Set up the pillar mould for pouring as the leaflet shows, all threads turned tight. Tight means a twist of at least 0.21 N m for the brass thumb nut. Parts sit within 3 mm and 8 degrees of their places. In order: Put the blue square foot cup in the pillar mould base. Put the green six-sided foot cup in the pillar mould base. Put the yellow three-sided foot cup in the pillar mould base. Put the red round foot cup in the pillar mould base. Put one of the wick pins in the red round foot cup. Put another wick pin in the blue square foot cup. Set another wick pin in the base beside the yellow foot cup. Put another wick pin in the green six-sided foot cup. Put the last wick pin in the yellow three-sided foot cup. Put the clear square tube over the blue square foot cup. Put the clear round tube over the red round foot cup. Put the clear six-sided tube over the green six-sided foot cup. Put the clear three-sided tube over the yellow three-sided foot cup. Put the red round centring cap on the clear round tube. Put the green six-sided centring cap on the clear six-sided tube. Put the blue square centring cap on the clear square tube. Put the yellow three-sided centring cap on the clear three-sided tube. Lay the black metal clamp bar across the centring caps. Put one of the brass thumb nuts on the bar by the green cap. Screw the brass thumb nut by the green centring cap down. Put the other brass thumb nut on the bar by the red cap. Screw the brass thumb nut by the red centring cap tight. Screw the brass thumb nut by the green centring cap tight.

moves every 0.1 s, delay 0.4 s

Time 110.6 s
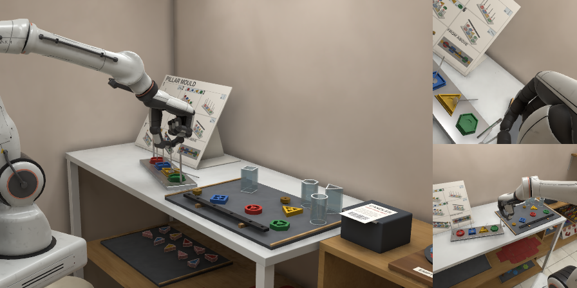C513 R469602666507600504576492564000t525554654i527574656m509563591r486560582l469558574e359517582

R502511503
hold
hold
R500499500
hold
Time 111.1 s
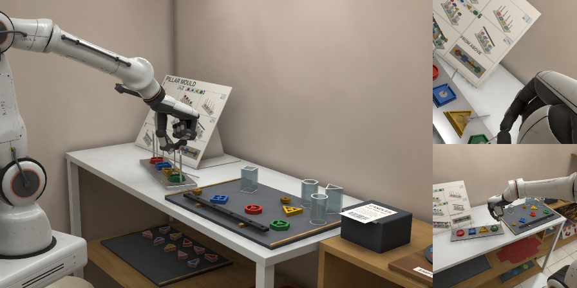C513 R471607680506600504572492569000t525554654i527574656m509563591r486560582l469558574e371515589

hold
R497501499500500495500
R495501499500500490500
R494501499501500489500
R494502500501500490500
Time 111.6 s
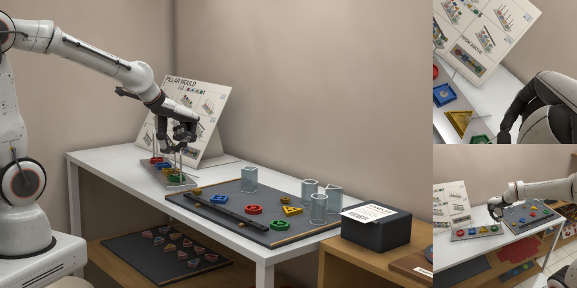C513 R471609681506600506572491569000t525554654i527574656m509563591r486560582l469558574e371515589

R495503500500500493500
R497503501
R499503500
hold
R501501499500500503500
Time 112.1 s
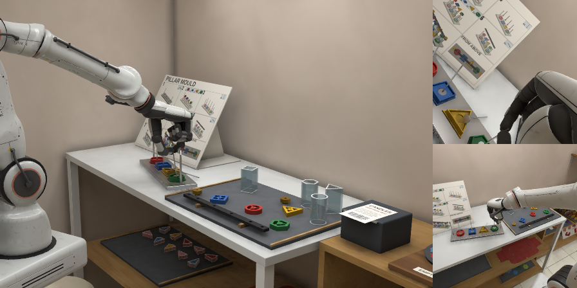C513 R470610680521598506570480568000t525554654i527574656m509563591r486560582l469558574e367516584

R504501499500500507500
R506500500500500509500
R508500500500500509500
R508501500500500508500
R505500500
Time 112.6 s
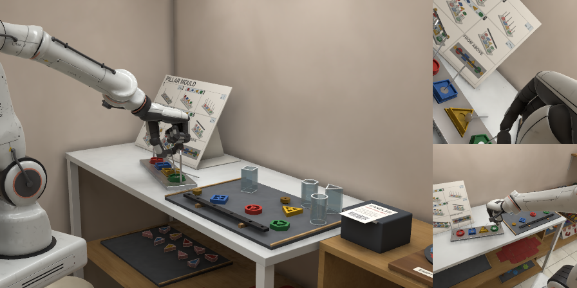C513 R470611681523597506570480568000t525554654i527574656m509563591r486560582l469558574e367516584

hold
hold
Ri500498499
Rt500501500i500499500
Rt500499500i500501500
